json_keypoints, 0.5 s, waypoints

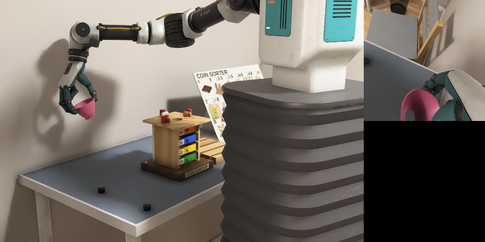R 351 -599 220, -37 7 -93, 91 22 -35, 68, tips 15 3 125, 24 87 125, 7 87 125, -10 42 57, -22 41 52. Base. Camera 746 786 516, -46 -85 -24, -88 48 -1
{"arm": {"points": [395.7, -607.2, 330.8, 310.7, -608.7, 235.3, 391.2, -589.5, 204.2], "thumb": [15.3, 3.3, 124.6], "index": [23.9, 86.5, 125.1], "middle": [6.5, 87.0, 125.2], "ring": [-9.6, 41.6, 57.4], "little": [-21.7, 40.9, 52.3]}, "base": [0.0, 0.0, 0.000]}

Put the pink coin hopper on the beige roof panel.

{"arm": {"points": [387.9, -588.4, 346.8, 323.4, -607.6, 241.0, 382.2, -568.0, 223.2], "thumb": [15.1, 10.9, 124.4], "index": [23.6, 82.8, 125.3], "middle": [6.5, 82.7, 124.3], "ring": [-9.7, 41.4, 57.4], "little": [-21.3, 40.8, 52.8]}, "base": [-0.1, 0.1, 0.000]}
